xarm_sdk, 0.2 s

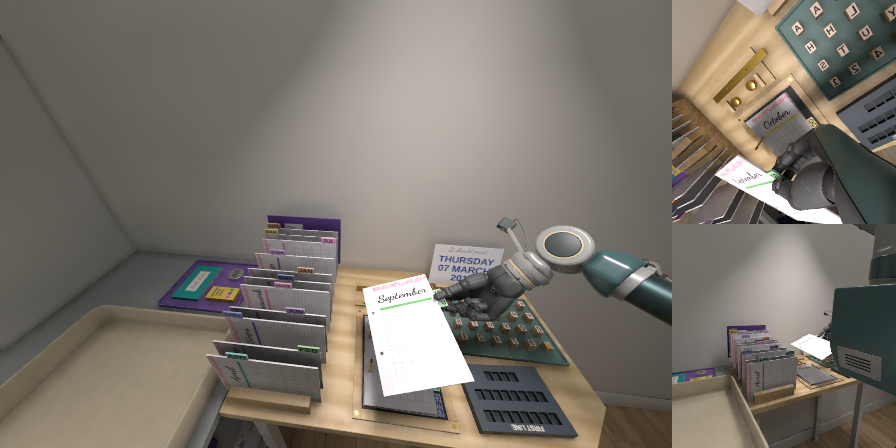R 450 -221 194, -6 98 -21, 11 -20 -97, 0, tips 15 41 124, 23 53 125, 6 54 126, -10 43 56, -22 42 51. Base. Camera 141 -5 582, 84 0 -55, 0 -100 0
arm.set_servo_cartesian([450.4, -221.2, 194.0, -102.1, -5.3, 4.4])
arm.set_gripper_position(0)
arm.move_thumb(14.6, 40.9, 124.4)
arm.move_index(23.1, 53.1, 125.3)
arm.move_middle(5.7, 53.7, 125.5)
arm.move_ring(-10.0, 43.3, 55.6)
arm.move_little(-21.8, 41.6, 50.7)
base.move(0.0, 0.0, 0.0)

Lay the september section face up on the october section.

arm.set_servo_cartesian([455.2, -228.1, 151.3, -96.6, 0.7, -2.8])
arm.set_gripper_position(3)
arm.move_thumb(18.0, 64.2, 114.3)
arm.move_index(20.8, 41.9, 120.6)
arm.move_middle(5.1, 42.0, 119.5)
arm.move_ring(-10.4, 42.8, 55.6)
arm.move_little(-21.2, 41.2, 51.6)
